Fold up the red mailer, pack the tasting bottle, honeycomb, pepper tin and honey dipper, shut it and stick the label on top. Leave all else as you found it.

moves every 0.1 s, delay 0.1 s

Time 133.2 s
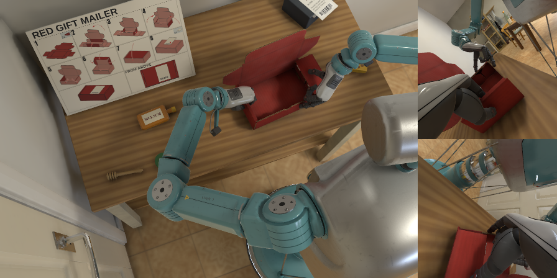C573 R575821385453584527471514405068t510487622i515597626m506544574e671772387 L528826375520597510412522459000t515463623i516443624m506454562e477772297

Ri500498500 L501499501i500502499
Ri500499499
Ri500500499 Li500502500m500501501
hold
Lt502490497i501507498m500501502
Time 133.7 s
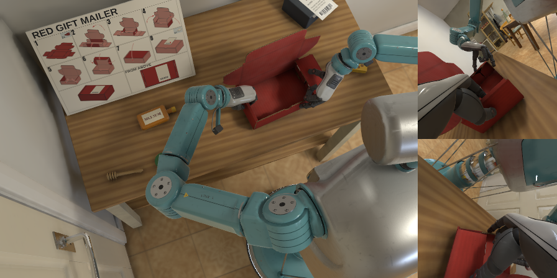C573 R575821386453584527470513405068t510487622i516597625m506544574e671772387 L528825375518598509411520459000t515464623i516443624m506455562e477771297

Ri500498501 Lt503481493i503517493m500500502
Ri500497501 Lt504473488i505524488m500500501
hold
L501500500500501499500t504473487i505523488m500499499
Ri499497501 L500498500501501498500
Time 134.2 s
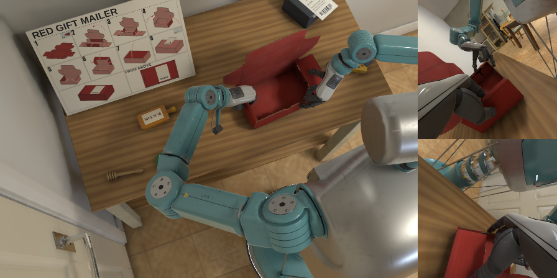C573 R575821386453584527470514405068t510487622i516597626m506544574e671772387 L528825375518598509411520459000t515463623i516445624m506456564e477771297

L500499500501500497500t504473488
Ri499496501 L500504500501500497500i505524488
L500508500501500498500
Ri499497500 L501510501501500498500
L501512500501500498500
